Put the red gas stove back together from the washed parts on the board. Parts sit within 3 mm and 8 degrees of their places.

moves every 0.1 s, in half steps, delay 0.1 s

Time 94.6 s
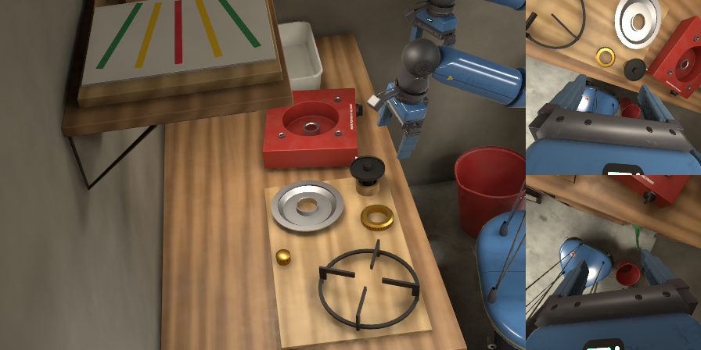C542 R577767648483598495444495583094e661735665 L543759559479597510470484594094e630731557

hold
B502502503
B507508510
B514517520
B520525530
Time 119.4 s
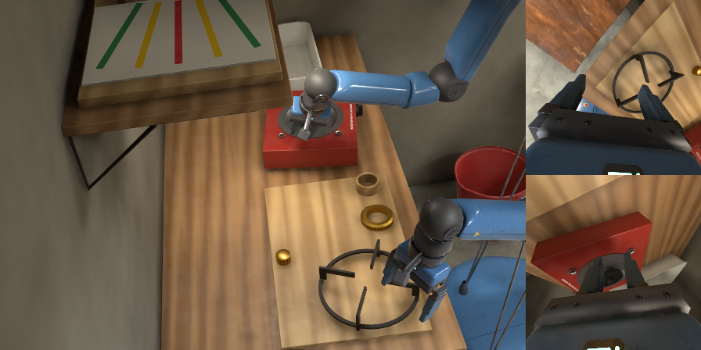C542 R492792613476589538404473504036e582757607 L538789472477597502440484578094e620761500

R487510430469514514500
R489510433469514514507
R489510433467512512500
R489508431467512512505
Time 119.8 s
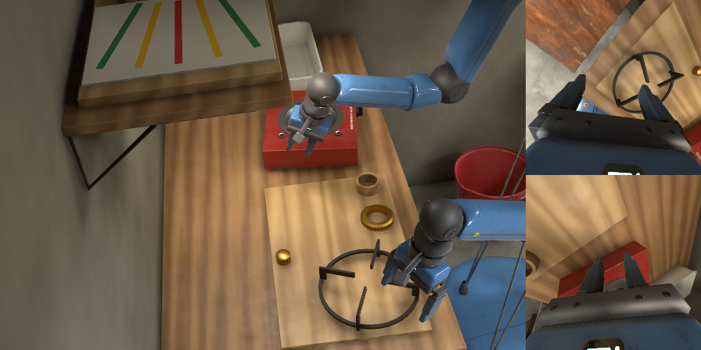C542 R489795597469593519409465522043e582757606 L538789472477597502440484578094e620761500

R487508430467514512500
R487510430467514510504
R489508431466514508500
R489508431466512508503
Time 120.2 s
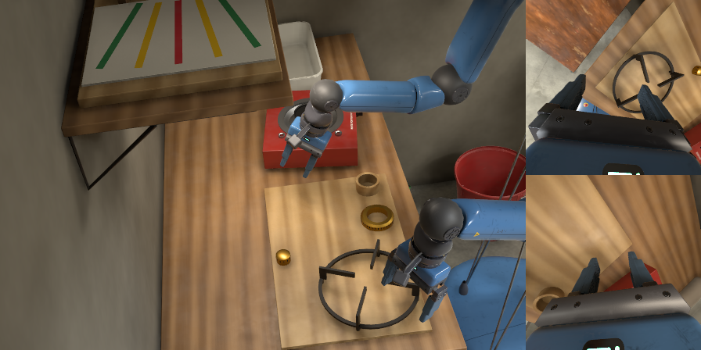C542 R486797582462593500415465540052e583757605 L538789472477597502440484578094e620761500

R489508433466512508500
R489508433466514508500
R489508431464512505500
R489510431464512505500
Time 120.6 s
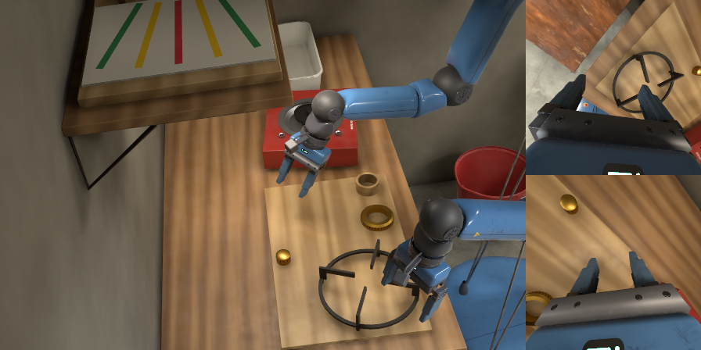C542 R483799566456588480422473557055e584758604 L538789472477597502440484578094e620761500

R487508432465512503500
R488510426465510503500
R486512416465510503500
R488518416471508502500
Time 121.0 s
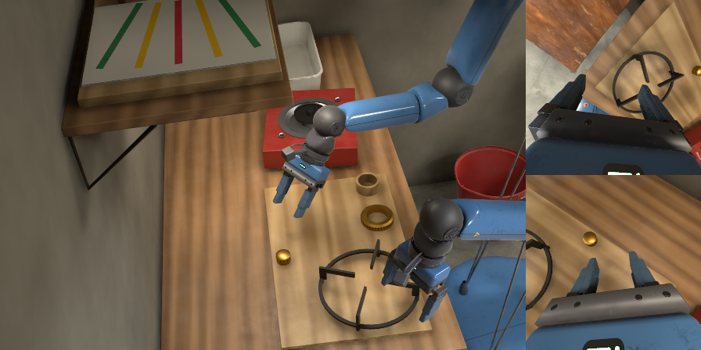C542 R480801550451578462428489569055e584757602 L538789472477597502440484578094e620761500

R488520424482506500500
R491518443490502500500
R495516464496500501500
R499512484
